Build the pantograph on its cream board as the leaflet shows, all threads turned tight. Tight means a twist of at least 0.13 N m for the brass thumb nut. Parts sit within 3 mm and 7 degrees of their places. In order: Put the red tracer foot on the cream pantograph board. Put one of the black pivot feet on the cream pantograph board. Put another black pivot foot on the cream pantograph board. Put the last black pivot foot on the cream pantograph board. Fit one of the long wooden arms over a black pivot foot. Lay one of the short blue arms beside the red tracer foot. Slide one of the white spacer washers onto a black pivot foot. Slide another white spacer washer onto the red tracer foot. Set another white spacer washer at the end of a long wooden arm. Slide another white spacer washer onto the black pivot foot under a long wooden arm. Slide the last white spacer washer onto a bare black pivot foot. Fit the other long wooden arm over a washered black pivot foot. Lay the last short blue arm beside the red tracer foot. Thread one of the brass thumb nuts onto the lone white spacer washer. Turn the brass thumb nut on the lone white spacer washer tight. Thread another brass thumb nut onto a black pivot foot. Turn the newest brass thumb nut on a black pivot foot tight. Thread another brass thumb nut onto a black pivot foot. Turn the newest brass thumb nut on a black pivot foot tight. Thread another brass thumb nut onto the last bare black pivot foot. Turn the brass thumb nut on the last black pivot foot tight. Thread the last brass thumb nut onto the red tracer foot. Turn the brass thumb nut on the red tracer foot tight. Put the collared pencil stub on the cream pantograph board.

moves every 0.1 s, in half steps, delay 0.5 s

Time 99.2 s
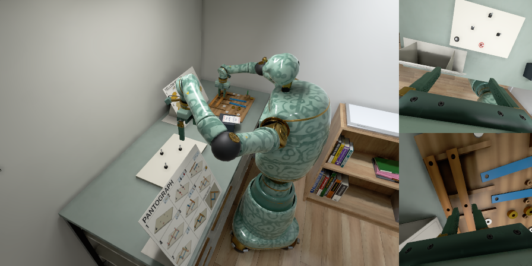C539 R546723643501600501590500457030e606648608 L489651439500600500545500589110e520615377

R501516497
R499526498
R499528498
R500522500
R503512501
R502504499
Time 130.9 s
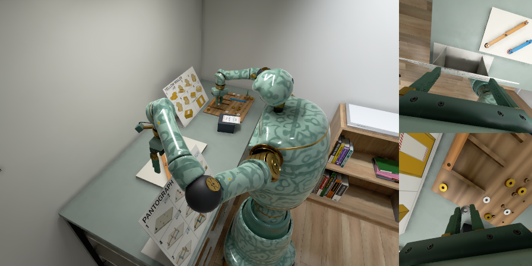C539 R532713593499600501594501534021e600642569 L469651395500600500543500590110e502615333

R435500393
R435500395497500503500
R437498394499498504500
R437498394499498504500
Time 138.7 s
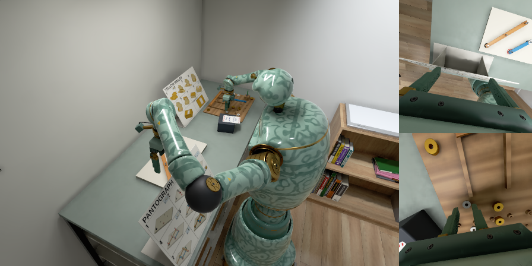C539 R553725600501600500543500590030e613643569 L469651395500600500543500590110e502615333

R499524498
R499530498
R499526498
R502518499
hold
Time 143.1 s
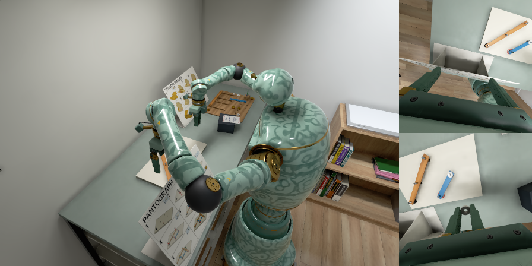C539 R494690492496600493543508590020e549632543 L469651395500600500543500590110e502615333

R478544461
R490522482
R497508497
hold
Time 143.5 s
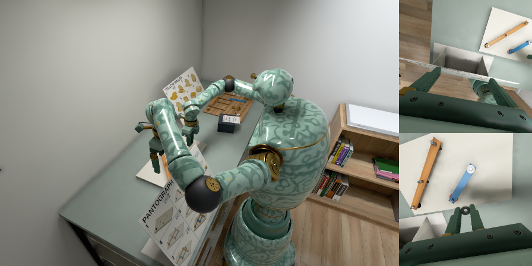C539 R485710474496600491542510590020e537645527 L469651395500600500543500590110e502615333

hold
hold
R501506502
R501512502
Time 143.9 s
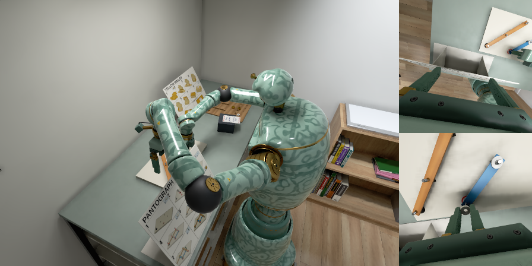C539 R481718466495599490542511590020e534649522 L469651395500600500543500590110e502615333

R500514500
R502512499
R503510501
R503510503
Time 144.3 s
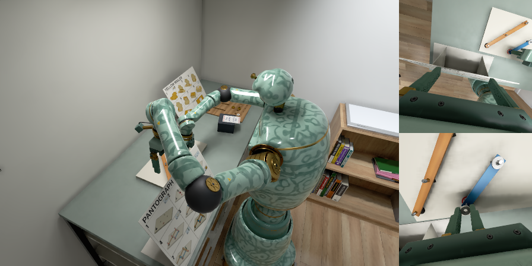C539 R480719467495599490542511590020e534649522 L469651395500600500543500590110e502615333

R501510502
R500508500
R500506500
R502504499
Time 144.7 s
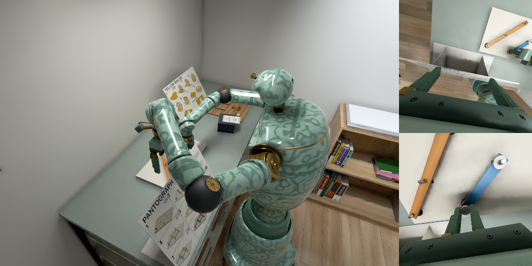C539 R481722467495599490542511590020e534651521 L469651395500600500543500590110e502615333

hold
hold
hold
R500504500511500494500
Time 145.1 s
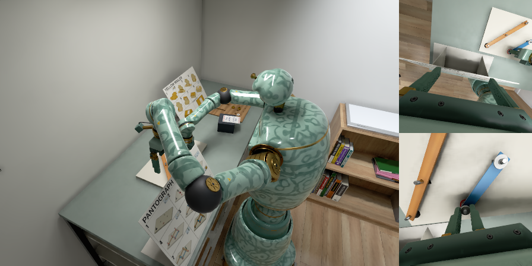C539 R481724467495599490542511590020e534652521 L469651395500600500543500590110e502615333

R500510500520500489510
R499506498516500492500
R502502499
hold
R503498501
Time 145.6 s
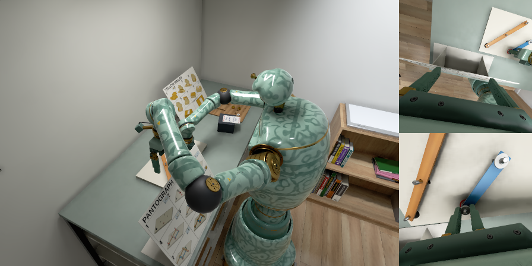C539 R481724467495599491542510590020e534652520 L469651395500600500543500590110e502615333

R500484500
R501464504500502500500
R511432521500506500500
R520406542500512500500
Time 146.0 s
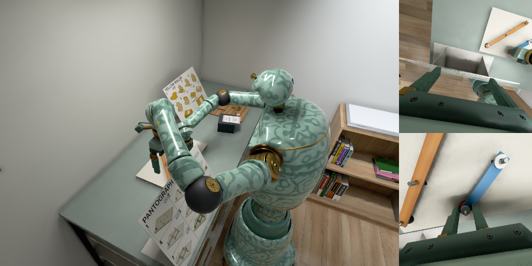C539 R481725467500600500542500591030e532651515 L469651395500600500543500590110e502615333

R530394566500518500500
R538398582500522500500
R543402591500522500500
R544402593499524498500
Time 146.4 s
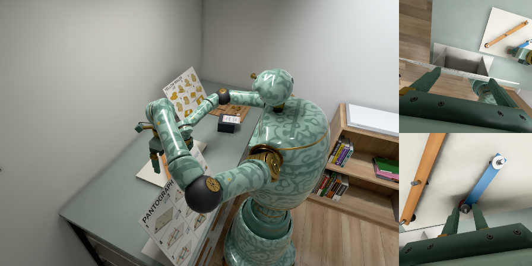C539 R481720468500600500543500590030e533646518 L469651395500600500543500590110e502615333

R544402593499524498500
R544402593499524498500
R544400595501526497500
R544402595501526497500
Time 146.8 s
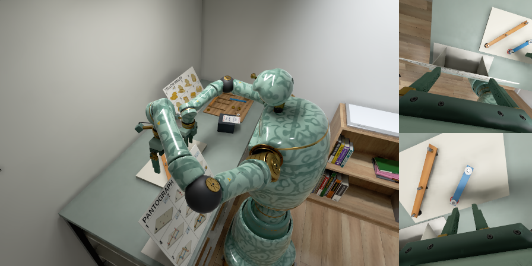C539 R487699482499600500555501584030e542632534 L469651395500600500543500590110e502615333

R545408597502526499500
R546418600500526500500
R548440604499528498500
R547464602499526498500
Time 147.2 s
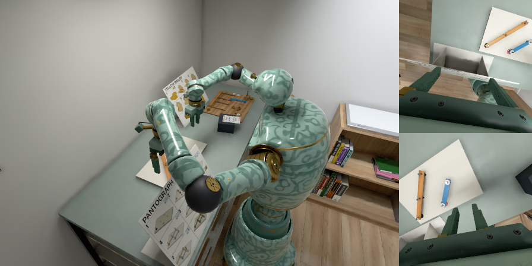C539 R496679501499600500568501573030e556621546 L469651395500600500543500590110e502615333

R537484578502520499500
R523494551502514499500
R512498523
hold
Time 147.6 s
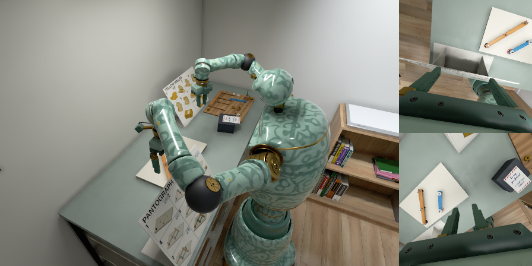C539 R505661522499600500581501559030e572614554 L469651395500600500543500590110e502615333

R501500502
hold
hold
B499495500
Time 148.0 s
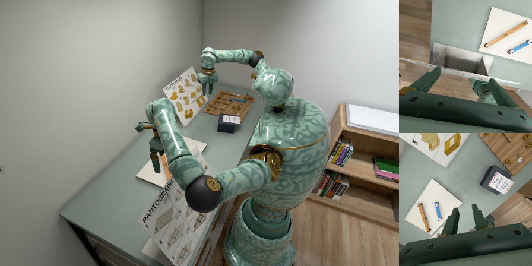C539 R511658536500600500588500547030e580614558 L469651395500600500543500590110e502615333

B497486500
B495475500
B493466500
B491459500
B490454501
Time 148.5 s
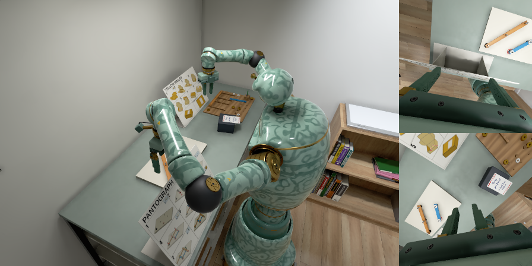C539 R511658537500600501588500547030e581614558 L469651395500600500543500590110e502615334

B489449501
B489447500
B489448500
B490451500
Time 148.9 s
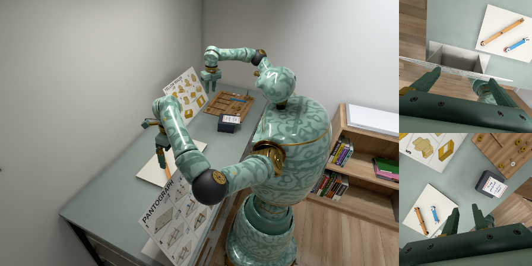C539 R518658546500600501588500547030e589614569 L476651404500600500543500590110e510615344

B491456501
B492463500
B494470500
R501498497 B496480500
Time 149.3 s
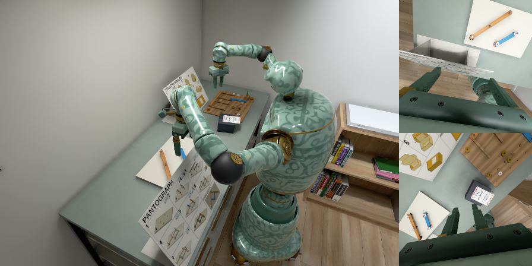C539 R531658563500600501588500547030e602614587 L490651421500600500543500590110e523615362

B498491500
hold
hold
hold
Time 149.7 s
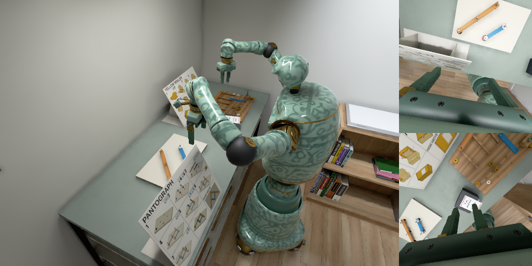C539 R542658578500600500588500547030e612614600 L500651436500600500543500590110e533615375

hold
hold
hold
hold
